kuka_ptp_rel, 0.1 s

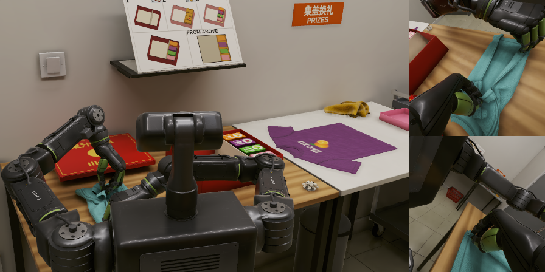R joints 87 24 -81 122 100 -41 -9, 261 117 25, -10 34 -94, -23 91 35, 0, tips 16 42 123, 22 54 126, 4 54 124, -12 49 122, -27 51 109. L joints 95 25 -76 68 112 -104 -54, 490 130 38, -10 32 -94, 30 91 28, 0, tips 17 -44 122, 21 -58 126, 5 -54 124, -12 -51 121, -27 -54 110. Torso joints 243. Base. Camera -805 195 731, 89 -26 -37, -26 -96 4

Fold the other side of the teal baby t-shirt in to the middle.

L: PTP_REL {A1 -0.30, A2 0.02, A3 0.30, A4 -0.36, A5 0.42, A6 -0.21, A7 -1.00}
L: GRIP(0.1)
